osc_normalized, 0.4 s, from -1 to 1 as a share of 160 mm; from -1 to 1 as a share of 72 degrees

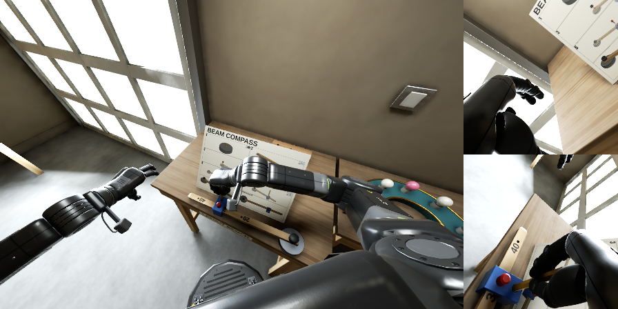R 367 -57 126, 8 0 -100, 66 75 5, 1, tips 16 39 124, 23 53 124, 6 57 126, -10 43 56, -22 42 51. L 441 201 170, 44 -5 -89, -67 64 -37, 84, tips 15 3 124, 24 -97 126, 7 -97 125, -10 -40 66, -21 -39 60. Base. Head -15 47. Camera 68 -20 656, 66 -18 -73, -26 -97 0

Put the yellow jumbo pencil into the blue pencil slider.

[0.007, 0.005, 0.001, 0.001, 0.008, 0.000, 1.00, -0.008, -0.037, 0.011, 0.000, 0.016, 0.006, 0.003, 0.019, 0.006, 0.000, 0.000, 0.000, 0.000, 0.000, 0.000, 0.000, 0.000, 0.000, 0.000, 0.000, 0.000, -0.76, 0.000, 0.000, 0.000, 0.000, 0.000, 0.000, 0.000, 0.000, 0.000, 0.000, 0.000, 0.000, 0.000, 0.000, 0.000, 0.000, 0.000, 0.000, 0.000, 0.000]
